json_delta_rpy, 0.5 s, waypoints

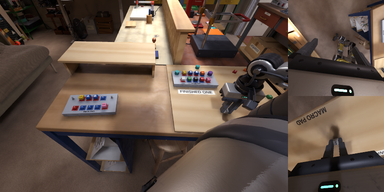R 154 -481 24, 0 0 -100, 71 71 0, 17. L 291 340 315, 0 0 -100, 30 -96 0, 110. Base. Head -34 49. Camera 105 -44 434, 55 -37 -75, -56 -83 0

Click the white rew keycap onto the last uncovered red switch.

{"right": {"position": {"x": 54.3, "y": 35.0, "z": 44.6}, "rotation": {"roll": 0.1, "pitch": 0.2, "yaw": -8.8}, "grip": 0.07}, "left": {"position": {"x": -0.3, "y": 0.0, "z": 0.6}, "rotation": {"roll": 0.1, "pitch": -0.2, "yaw": -0.5}}, "head": {"pan": 0.5, "tilt": 0.0}}
